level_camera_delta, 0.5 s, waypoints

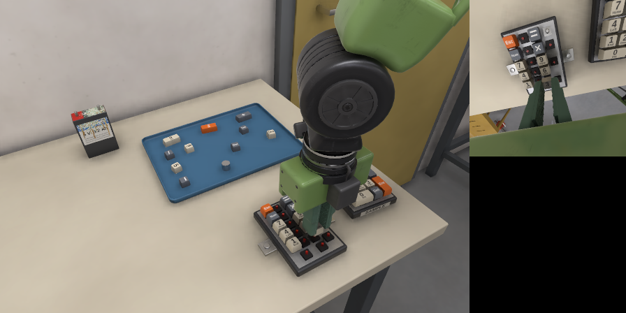R 100 411 311, 0 100 0, 89 0 46, 15. Base. Camera 452, -3 65 76, 100 5 0

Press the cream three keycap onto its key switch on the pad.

R500515500500500500485 B500500500
